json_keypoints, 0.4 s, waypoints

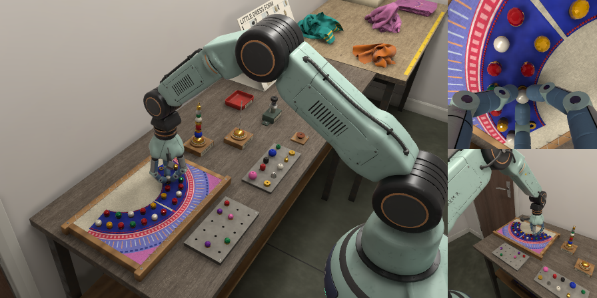R 521 -213 852, -1 1 -100, 99 -10 -1, 12, tips 0 -14 145, 12 7 145, -12 7 145. Base. Camera 244 612 1646, 11 -77 -62, -98 -18 5
{"arm": {"points": [522.5, -213.8, 971.8, 505.1, -211.2, 852.0, 537.0, -214.5, 851.6], "thumb": [0.0, -14.1, 145.3], "index": [12.1, 7.1, 145.1], "middle": [-12.1, 7.3, 144.8]}, "base": [0.0, 0.0, 0.000]}

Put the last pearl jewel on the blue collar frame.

{"arm": {"points": [522.6, -213.7, 965.3, 511.4, -211.8, 845.4, 531.3, -213.9, 845.2], "thumb": [0.0, -10.8, 144.0], "index": [6.3, 4.4, 142.4], "middle": [-7.1, 5.4, 142.7]}, "base": [0.1, -0.1, 0.000]}
